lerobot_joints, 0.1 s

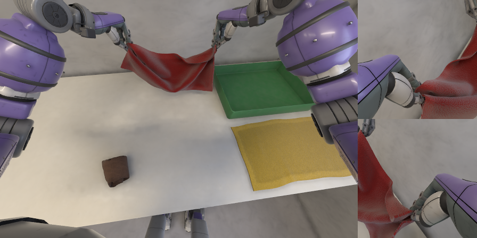R joints 79 30 -37 88 62 -70 -4, 619 -90 310, 19 17 -97, 72 64 26, 0, tips 15 41 124, 22 54 127, 6 43 121, -13 47 122. L joints 60 47 -19 107 56 -68 8, 577 229 310, 31 -14 -94, -86 37 -34, 0, tips 13 -38 125, 22 -52 126, 6 -50 125, -13 -47 122. Torso joints 482. Base. Head 5 58. Camera 128 6 558, 53 5 -85, 9 -100 0
{"right_j1.pos": 79.4, "right_j2.pos": 29.9, "right_j3.pos": -36.9, "right_j4.pos": 88.4, "right_j5.pos": 62.2, "right_j6.pos": -70.3, "right_j7.pos": -4.2, "right_grip.pos": 0, "right_thumb_x.pos": 15.0, "right_thumb_y.pos": 41.4, "right_thumb_z.pos": 123.6, "right_index_x.pos": 22.3, "right_index_y.pos": 53.7, "right_index_z.pos": 126.7, "right_middle_x.pos": 5.5, "right_middle_y.pos": 43.3, "right_middle_z.pos": 120.9, "right_ring_x.pos": -12.5, "right_ring_y.pos": 47.0, "right_ring_z.pos": 121.8, "left_j1.pos": 60.2, "left_j2.pos": 46.8, "left_j3.pos": -18.9, "left_j4.pos": 107.3, "left_j5.pos": 56.4, "left_j6.pos": -68.4, "left_j7.pos": 7.6, "left_grip.pos": 0, "left_thumb_x.pos": 13.2, "left_thumb_y.pos": -38.3, "left_thumb_z.pos": 124.9, "left_index_x.pos": 22.1, "left_index_y.pos": -51.9, "left_index_z.pos": 126.2, "left_middle_x.pos": 5.7, "left_middle_y.pos": -50.0, "left_middle_z.pos": 125.5, "left_ring_x.pos": -12.9, "left_ring_y.pos": -47.3, "left_ring_z.pos": 121.8, "t1.pos": 481.6, "forward.pos": 0.0, "left.pos": 0.0, "turn_left.pos": 0.0, "pan.pos": 5.1, "tilt.pos": 58.0}

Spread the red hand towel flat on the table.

{"right_j1.pos": 77.6, "right_j2.pos": 32.4, "right_j3.pos": -36.0, "right_j4.pos": 92.8, "right_j5.pos": 61.7, "right_j6.pos": -70.6, "right_j7.pos": -1.9, "right_grip.pos": 0, "right_thumb_x.pos": 20.7, "right_thumb_y.pos": 78.6, "right_thumb_z.pos": 100.7, "right_index_x.pos": 18.3, "right_index_y.pos": 25.2, "right_index_z.pos": 112.2, "right_middle_x.pos": 4.8, "right_middle_y.pos": 40.7, "right_middle_z.pos": 118.0, "right_ring_x.pos": -12.5, "right_ring_y.pos": 47.2, "right_ring_z.pos": 121.7, "left_j1.pos": 59.2, "left_j2.pos": 47.6, "left_j3.pos": -18.2, "left_j4.pos": 109.6, "left_j5.pos": 56.3, "left_j6.pos": -69.0, "left_j7.pos": 9.0, "left_grip.pos": 0, "left_thumb_x.pos": 21.0, "left_thumb_y.pos": -82.0, "left_thumb_z.pos": 99.6, "left_index_x.pos": 17.6, "left_index_y.pos": -24.1, "left_index_z.pos": 111.1, "left_middle_x.pos": 4.9, "left_middle_y.pos": -37.8, "left_middle_z.pos": 118.4, "left_ring_x.pos": -12.9, "left_ring_y.pos": -48.0, "left_ring_z.pos": 121.7, "t1.pos": 481.7, "forward.pos": 0.0, "left.pos": 0.0, "turn_left.pos": 0.0, "pan.pos": 5.1, "tilt.pos": 58.0}
